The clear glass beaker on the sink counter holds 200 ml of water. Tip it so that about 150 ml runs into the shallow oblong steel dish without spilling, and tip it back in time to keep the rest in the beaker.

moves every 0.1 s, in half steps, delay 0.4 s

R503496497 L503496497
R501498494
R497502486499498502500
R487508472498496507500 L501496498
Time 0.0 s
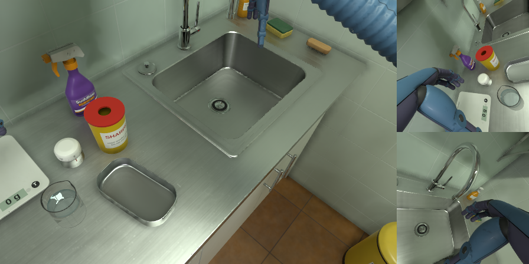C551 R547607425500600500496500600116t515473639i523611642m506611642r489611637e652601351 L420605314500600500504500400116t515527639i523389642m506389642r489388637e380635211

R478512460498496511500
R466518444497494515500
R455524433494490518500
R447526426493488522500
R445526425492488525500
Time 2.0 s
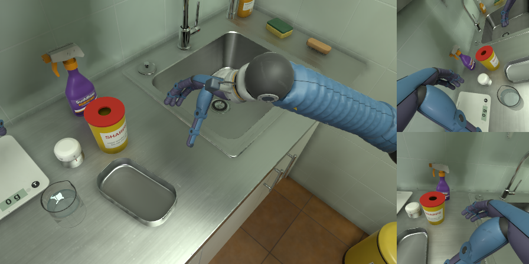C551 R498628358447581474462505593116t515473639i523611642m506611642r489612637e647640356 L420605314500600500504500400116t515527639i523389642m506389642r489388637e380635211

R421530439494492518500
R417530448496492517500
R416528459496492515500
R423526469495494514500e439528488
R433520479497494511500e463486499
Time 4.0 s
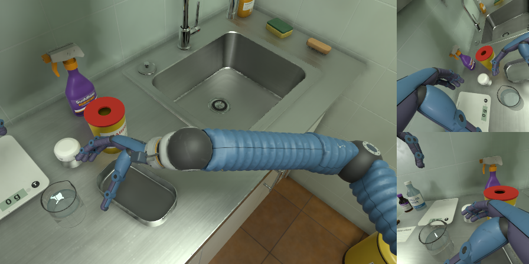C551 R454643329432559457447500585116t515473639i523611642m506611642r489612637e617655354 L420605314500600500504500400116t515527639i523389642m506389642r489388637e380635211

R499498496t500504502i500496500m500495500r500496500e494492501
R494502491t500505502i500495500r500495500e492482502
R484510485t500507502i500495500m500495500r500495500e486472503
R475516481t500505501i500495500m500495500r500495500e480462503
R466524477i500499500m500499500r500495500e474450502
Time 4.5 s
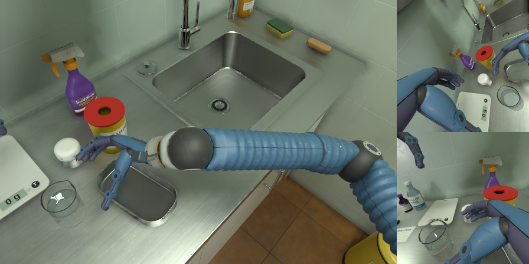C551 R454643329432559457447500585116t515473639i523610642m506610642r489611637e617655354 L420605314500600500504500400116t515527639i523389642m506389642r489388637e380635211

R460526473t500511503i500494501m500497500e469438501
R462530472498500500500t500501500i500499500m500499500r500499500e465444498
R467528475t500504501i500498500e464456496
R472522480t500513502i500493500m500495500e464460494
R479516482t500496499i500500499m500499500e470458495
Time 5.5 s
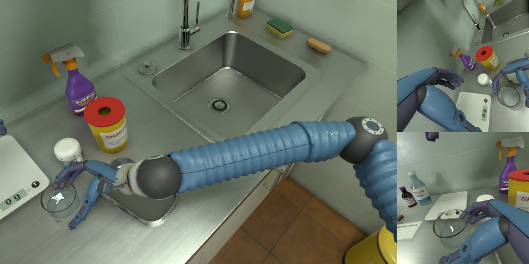C551 R439656319431558457447500585095t515489643i523598642m506600642r490602637e608633354 L420605314500600500504500400116t515527639i523389642m506389642r489388637e380635212

hold
Rt500501500i500499500m500499500r500499500
R501496498t500505500i500495500m500495500r500495500
Rt500505500i500495500
Rt500504500i500495500m500495500r500495500
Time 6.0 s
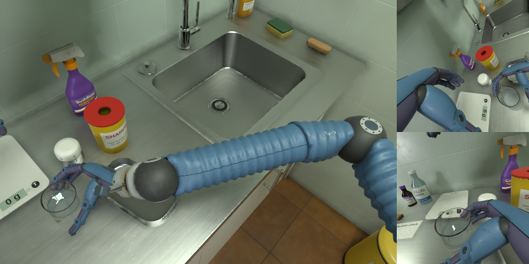C551 R438657319432558457447501585104t515482641i523601642m506601642r490602637e606632354 L420605314500600500504500400116t515527639i523389642m506389642r489388637e380635212

Rt500503502i500495500m500495500r500495500
Rt500504500i500495500m500495500r500495500
Rt500503499i500495500m500495500r500495500
Rt500504499i500495500m500495500r500495500
Ri500495500m500495500r500495500
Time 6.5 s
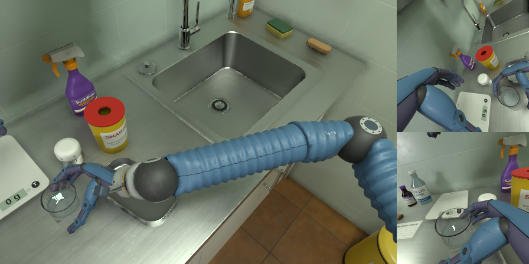C551 R438657319432558457447501585093t515487641i523595642m506595642r490596637e606632354 L420605314500600500504500400116t515527639i523389642m506389642r489388637e380635212

Rt500504498i500495500m500495500r500495500
Rt500503499i500495500m500495500r500495500
Ri500498500m500499500r500495500
Rt500516504i499491499m500496499r500496500
Rt501529506i499485498m500493498
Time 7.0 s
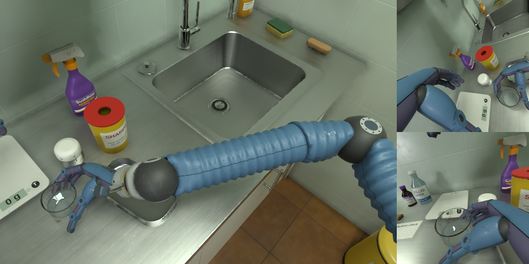C551 R438656319432558457447501585083t515489642i523587642m506587642r490588637e606632354 L420605314500600500504500400116t515527639i523389642m506389642r489388637e380635212

Rt501536506i499481497m500490498r500495499
Rt501533505i499480497
Ri498479497m500488498r500494499
R502494500t500529503
R501490498
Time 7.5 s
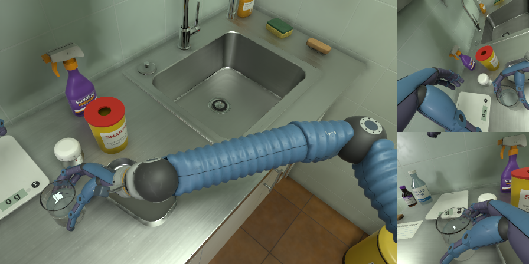C551 R438656319431558457447500585077t515494643i523586642m506586642r490585638e606632354 L420605314500600500504500400116t515527639i523389642m506389642r489388637e380635212

R501484498
R503474497
R503464497
R503458497
R503458497
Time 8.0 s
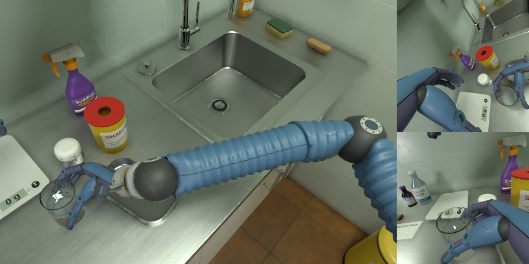C551 R438656319432559457447501585075t515496644i522586642m506586642r489584637e606631354 L420605314500600500504500400116t515527639i523389642m506389642r489388637e380635212

R504460499e493454496
R502468500e492444494
R501478498e492454494
R503486497t501528504e493476496
Re493492498
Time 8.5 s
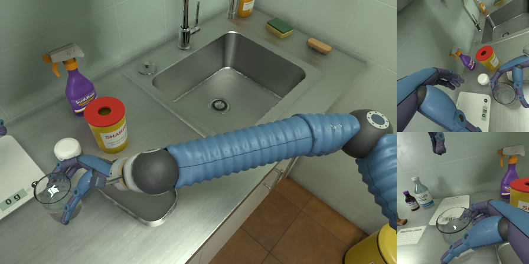C551 R438647319432558456447501585075t515496644i522586642m506586642r489584637e606626354 L420605314500600500504500400116t515527639i523389642m506389642r489388637e380635212

hold
hold
hold
hold
R506492501t500524502i499478497r501494500
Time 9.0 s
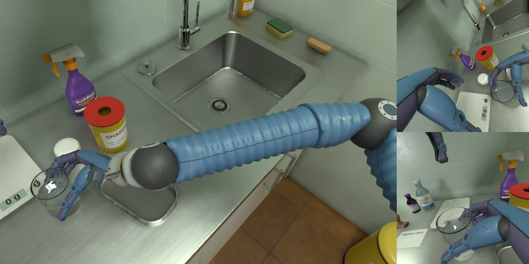C551 R438644319432559457447501585072t515499645i522586642m506586642r489584637e607616353 L420605314500600500504500400116t515527639i523389642m506389642r489388637e380635212

R511488503
R521482509502500501500
R530478515
R543474525
R555472530e548482505
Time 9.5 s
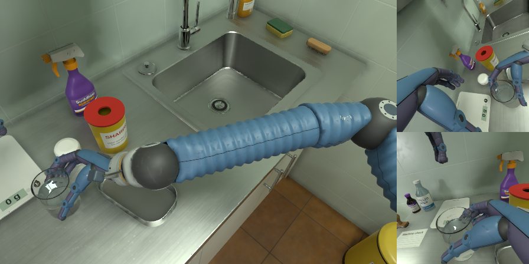C551 R438644319432558457447501585072t515498645i523585643m506586642r489584638e607616353 L420605314500600500504500400116t515527639i523389642m506389642r489388637e380635212

R566476535502498501500e563484505
R573482540506498501500e569484504
R571488536513498493500e557462496
R563490530523498486500t501525502i499479496r500494499e543438490 Le499502494
R558492525529498483500e536432485
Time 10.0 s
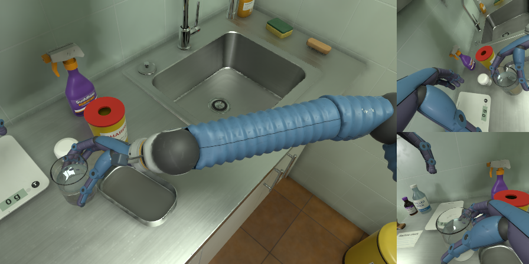C551 R449638325431558457447499585073t514497645i523585643m506585642r490584638e617612354 L420605314500600500504500400116t515527639i523389642m506389642r489388637e380635212

R560498529528500481500e533438484
R561496530527500483500t501532504i499481497m500490498r500495499e533446484
R561500530525500484500e533450484
R556504528519500487500 L503496497
R549506525516500490500
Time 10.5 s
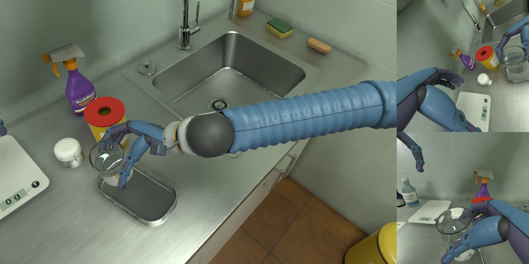C551 R466638335438571468445489583075t514495643i523585643m506585642r489584638e634601353 L420605314500600500504500400116t515527639i523389642m506389642r489388637e380635211

R541508523511500493500
R531506517
R521504511
R514500505
hold
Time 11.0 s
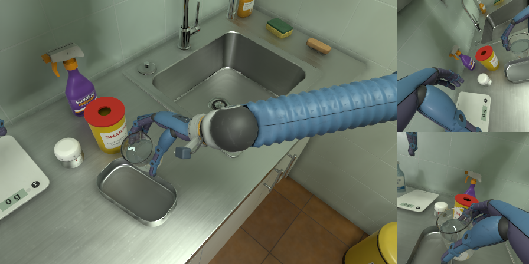C551 R481640345447583483443481580073t515498645i523586643m505586643r489584638e645590349 L420605314500600500504500400116t515527639i523389642m506389642r489388637e380635211

R503494497502500500500
hold
hold
R502496500
hold
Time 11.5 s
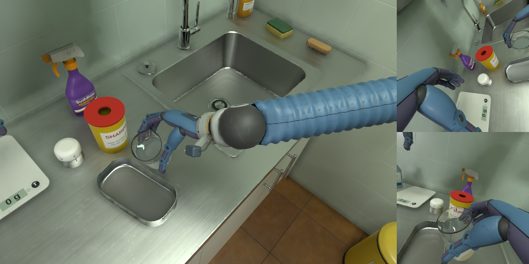C551 R485642347448584483443480580073t515498645i523586643m505586643r489584638e649591349 L420605314500600500504500400116t515527639i523389642m506389642r489388637e380635211

hold
R503494497
hold
hold
hold
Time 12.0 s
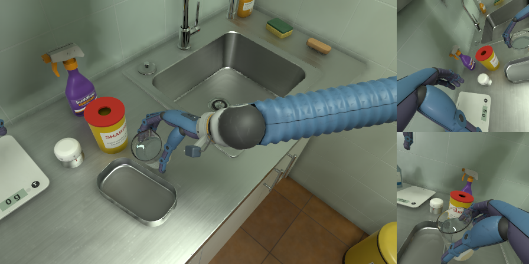C551 R485642347448584484443480580073t515498645i523586643m505586643r489584638e649590349 L420605314500600500504500400116t515527639i523389642m506389642r489388637e380635211

hold
hold
hold
hold
hold
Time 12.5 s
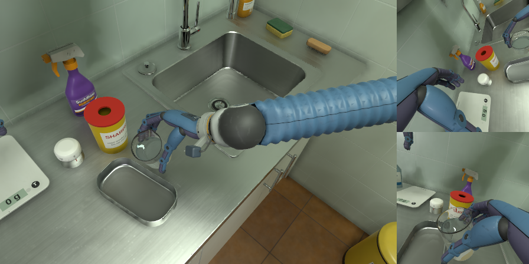C551 R485642347448584484443480580073t515498645i523586643m505586643r489584638e649590349 L420605314500600500504500400116t515527639i523389642m506389642r489388637e380635211

R501496498509500494500
R501500498518500488500
R501506496523500484500
R501512498529500483500e462458487
R501512498531500482500
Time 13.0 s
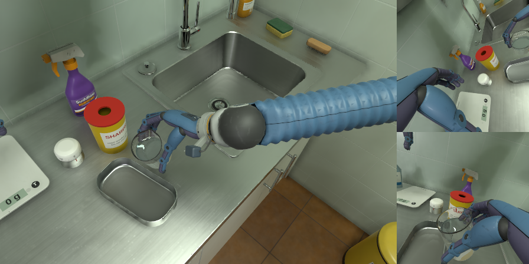C551 R485642347448584484443480580073t515498645i523586643m505586643r489584638e649590349 L420605314500600500504500400116t515527639i523389642m506389642r489388637e380635211

R501510496530500480500
R501506494527500483500
R501504494523500486500
R501500496520500489500
R501498496516500490500
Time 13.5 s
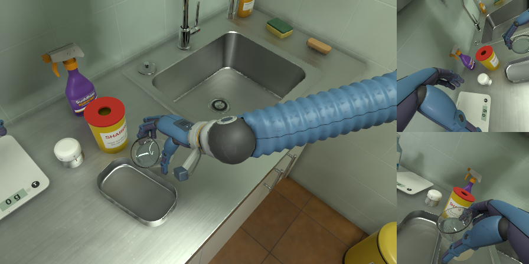C551 R485646348462592506439471574073t515498645i523586643m505586643r489584638e642580345 L420605314500600500504500400116t515527639i523389642m506389642r489388637e380635211

R501498496514500490500
R501498496512500491500
R501496494513500493500
R501494496511500493500
R501496496511500493500
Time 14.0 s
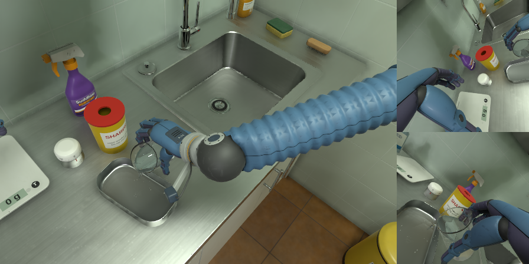C551 R485648349473593523435465567073t515498645i523586643m505586643r489584638e634572342 L420605314500600500504500400116t515527639i523389642m506389642r489388637e380635211

R501496494511500493500
R501496494509500496500
R501494496509500496500
R501494496509500496500
R501492496509500496500
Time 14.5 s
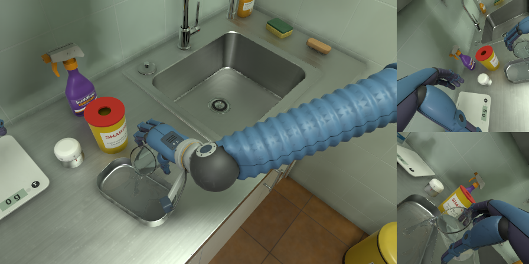C551 R485649348480592533433462564073t515498645i523586643m505586643r489584638e629568339 L420605314500600500504500400116t515527639i523389642m506389642r489388637e380635211

R501492496507500494500
R501492494507500494500
R501492494507500496500
R501494496509500496500
R501494496507500496500
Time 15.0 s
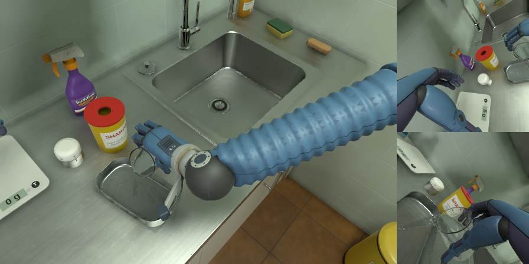C551 R485648348484590540431460560073t515498645i523586643m506586643r489584638e625565337 L420605314500600500504500400116t515527639i523389642m506389642r489388637e380635211

R501492496507500496500
R501492496507500496500
R501492496507500496500
R501492496507500496500
R501492496507500496500e485512506
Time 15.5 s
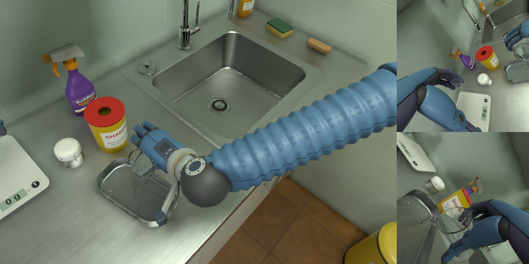C551 R485647348487588546429459558073t515498645i523586643m506586643r489584638e621561335 L420605314500600500504500400116t515527639i523389642m506389642r489388637e380635211

R501494496505500497500e487526515
R503496495505500497500e489524515
R501492496505500497500e489522513
R501492496505500497500e489526515
R501494496505500497500e489526515
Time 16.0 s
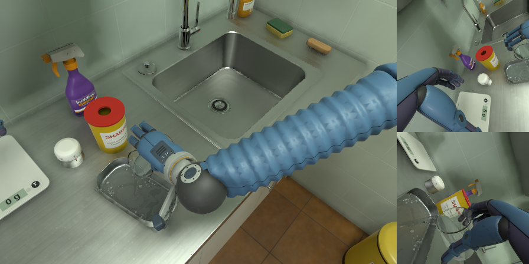C551 R485646347491585552428459555073t515498645i523586643m506586643r489584638e619560333 L420605314500600500504500400116t515527639i523389642m506389642r489388637e380635212

Re489524513
R501496496502500500500
R501494498502500500500
hold
hold
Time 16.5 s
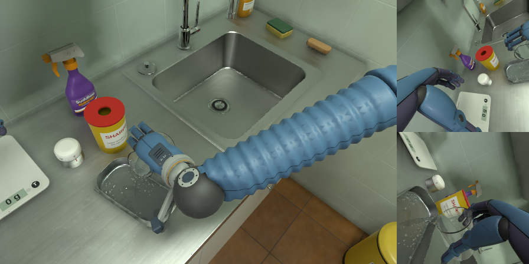C551 R485646347493583555426459553073t515498645i523586643m506586643r489584638e618565337 L420605314500600500504500400116t515527639i523389642m506389642r489388637e380635211

R504498501495500503500
R505500503489500507500
R508504506482500512500
R508506506475500516500
R510504506470500520500
